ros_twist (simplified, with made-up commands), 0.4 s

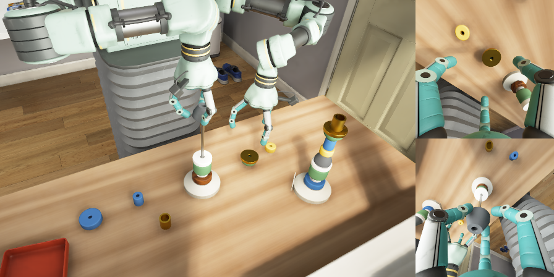R 468 -15 274, 0 0 -100, -99 -16 0, 41, tips 0 -33 147, 19 11 144, -26 17 146. L 437 194 123, 5 -12 -99, 99 -14 6, 112, tips 0 64 147, 55 -32 146, -55 -32 147. Camera 991 -264 724, -65 35 -68, 46 89 2

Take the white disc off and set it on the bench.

right_twist: {linear: {x: 0.066, y: -0.188, z: -0.002}, angular: {x: 0.00, y: 0.00, z: 0.00}}
right_gripper: {position: 0.026}
right_thumb: {thumb_x: 0.000, thumb_y: 0.000, thumb_z: 0.000}
right_index: {index_x: 0.000, index_y: 0.000, index_z: 0.000}
right_middle: {middle_x: 0.000, middle_y: 0.000, middle_z: 0.000}
left_twist: {linear: {x: 0.007, y: -0.188, z: 0.041}, angular: {x: -0.31, y: -0.12, z: 0.00}}
left_gripper: {position: 0.112}
left_thumb: {thumb_x: 0.000, thumb_y: 0.000, thumb_z: 0.000}
left_index: {index_x: 0.000, index_y: 0.000, index_z: 0.000}
left_middle: {middle_x: 0.000, middle_y: 0.000, middle_z: 0.000}
